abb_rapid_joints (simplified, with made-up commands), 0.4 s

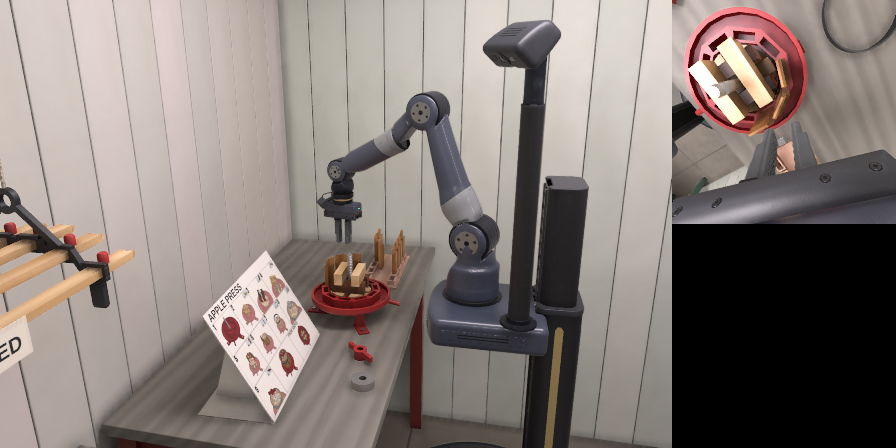R joints 18 28 91 0 61 -93, 465 -130 220, 0 1 -100, 97 -25 0, 20. Torso joints 577. Base. Camera 19 1513 817, 26 -92 -31, -96 -26 -3
MoveAbsJ [17.5,27.5,90.8,0.3,61.5,-92.9], v10, fine, tool0;
g_MoveTo 19.9;
Set_torso [577.2];
Set_base [0.0,0.0,0.0];

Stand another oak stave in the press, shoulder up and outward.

MoveAbsJ [32.4,29.1,93.9,0.0,57.1,-113.9], v300, fine, tool0;
Set_base [0.0,0.2,0.0];
